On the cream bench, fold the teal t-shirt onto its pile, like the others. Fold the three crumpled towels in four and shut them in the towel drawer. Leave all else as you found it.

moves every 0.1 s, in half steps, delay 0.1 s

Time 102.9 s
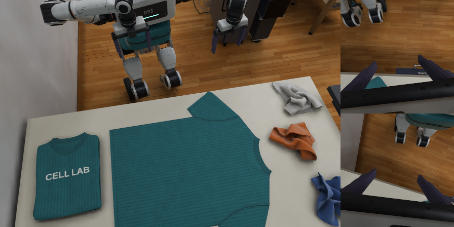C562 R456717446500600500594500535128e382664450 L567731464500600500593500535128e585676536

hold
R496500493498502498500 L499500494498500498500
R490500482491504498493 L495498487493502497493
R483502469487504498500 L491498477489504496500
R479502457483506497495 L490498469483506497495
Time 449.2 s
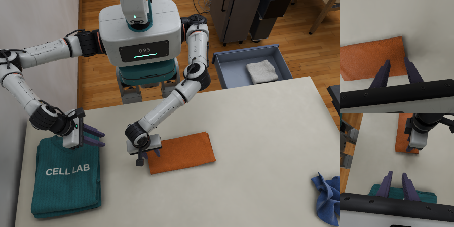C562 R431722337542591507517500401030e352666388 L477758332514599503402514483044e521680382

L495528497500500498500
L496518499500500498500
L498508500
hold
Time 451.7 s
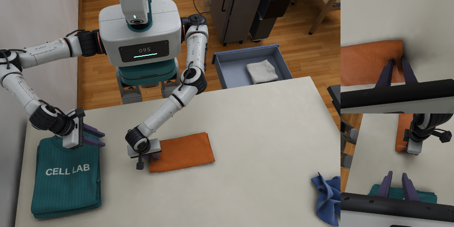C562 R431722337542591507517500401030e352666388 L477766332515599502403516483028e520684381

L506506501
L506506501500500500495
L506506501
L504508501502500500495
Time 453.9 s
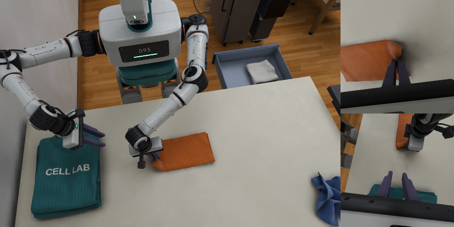C562 R431722337542591507517500401030e352666388 L482759333523597504404524483008e519681382

L521456504502500491500
L526456505
L528460507
L530464506500500502500
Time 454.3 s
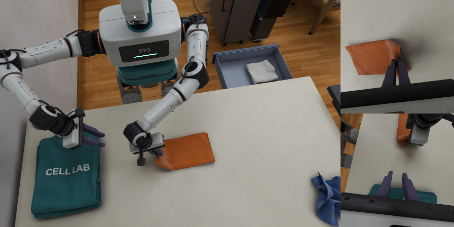C562 R431722337542591507517500401030e352666388 L487751334526597505405526483008e523675383

L530464506499500506500
L532468508500500508500
L534472507498500511500
L536478507499500515500
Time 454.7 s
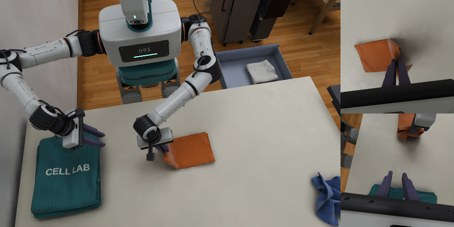C562 R431722337542591507517500401030e352666388 L494744335519598503403520483008e535669385

L537482509499498516500
L538486509498498521500
L538486509497500523500
L538488509495500524500
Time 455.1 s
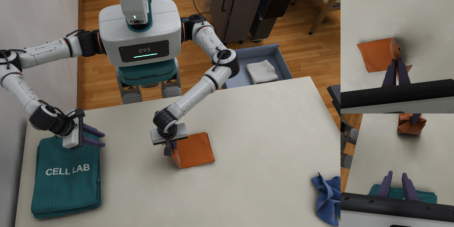C562 R431722337542591507517500401030e352666388 L502740337505600501402505483008e552668389

L538490509495500526500
L538492509497500525500
L538496509497500525500
L538502507495500526500
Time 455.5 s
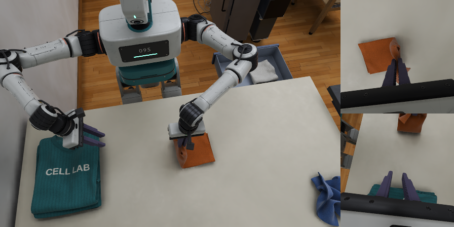C562 R431722337542591507517500401030e352666388 L511738339486599497403485483007e570671398

L536506507495500526500
L536508507493498526500
L536512507493498526500
L534514507493500526500
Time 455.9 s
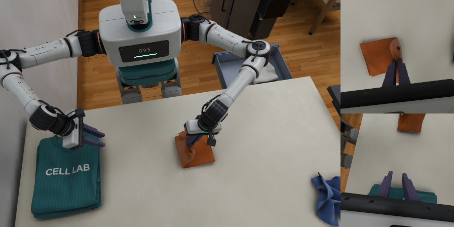C562 R431722337542591507517500401030e352666388 L520741341464593491408463483007e584678408

L532514508495500526500
L532514506495498526500
L529514504493498526500
L527518505493500526500
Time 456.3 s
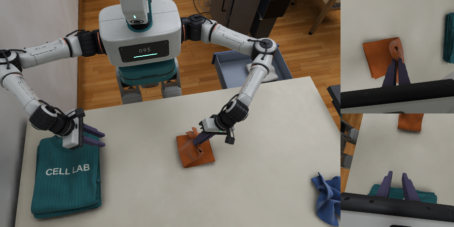C562 R431722337542591507517500401030e352666388 L526743342449585487416448485007e592686418

L526520505495500526500
L524522505495498524500
L521520504494498522500
L517516503495498517500
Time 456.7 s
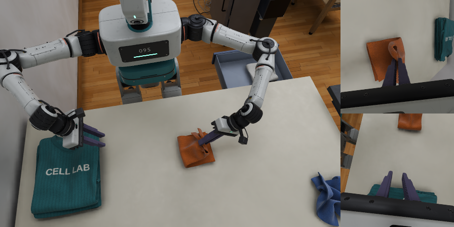C562 R431722337542591507517500401030e352666388 L532748343434573483428432487007e597693426

L511512502497500513500
hold
L500502502500500502500
L500500500
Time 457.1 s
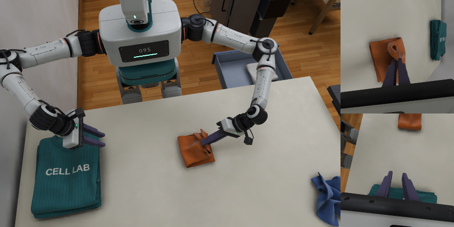C562 R431722337542591507517500401030e352666388 L533750343431570482431429488007e597695428

hold
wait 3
L502502500499500504500
L504508501498500509500
L507514503498500513500
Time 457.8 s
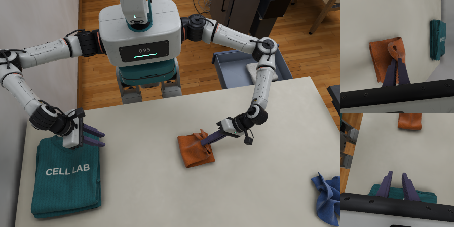C562 R431722337542591507517500401030e352666388 L533750343430569482432427488007e598697428

L509516502499500515500e501512504
L509518502497500515500
L509520502497500515500
L511520502497500515500
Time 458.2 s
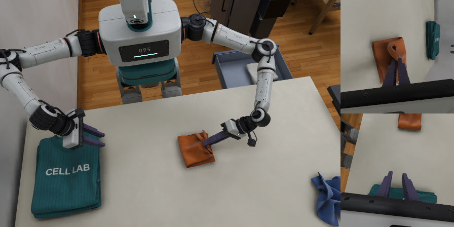C562 R431722337542591507517500401030e352665388 L535754344423561481440421489007e598700430

L508520500498500513500
L506516501498498509500
L504510501499500504500
L502504502500500502500
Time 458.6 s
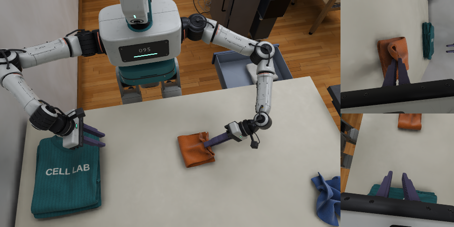C562 R431722337542591507517500401030e352665388 L537758344418554480447416491007e598703430

hold
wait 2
L500500500500500500514
hold
hold
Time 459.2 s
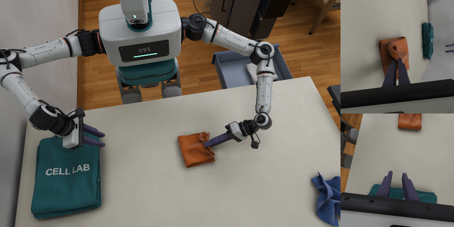C562 R431722337542591507517500401030e352665388 L537758344418554480447416490007e598703430

hold
hold
hold
hold
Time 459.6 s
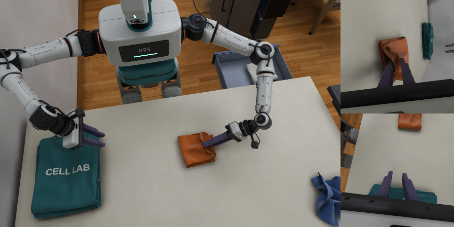C562 R431722337542591507517500401030e352665388 L537758344418553480447416490021e598703430

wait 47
L504500499
L510500500
L517500503500500498500
L524500505499500496500
